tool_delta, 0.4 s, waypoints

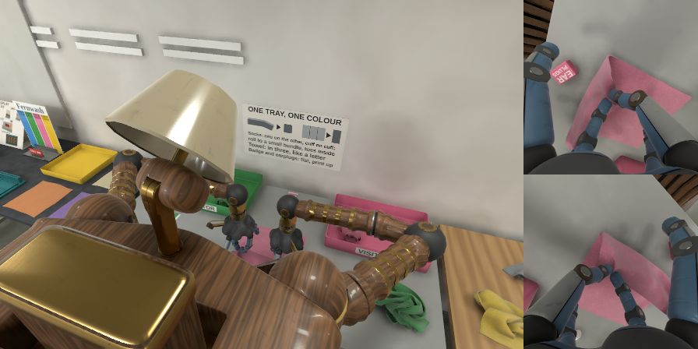R 85 991 763, -1 100 -3, -87 1 48, 1, tips 0 -10 180, 115 0 177, 1 10 180, -115 0 177. L -95 990 826, -1 100 -3, -81 1 59, 2, tips 0 10 180, 116 0 177, -1 -11 180, -116 0 177. Base. Camera 1908, 0 60 80, 100 1 0

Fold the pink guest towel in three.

R470505510499496503499t500518489i500500500m499476484r500500500 L474509509499496502498t500481489i500500500m500524484r500500500 B500500500
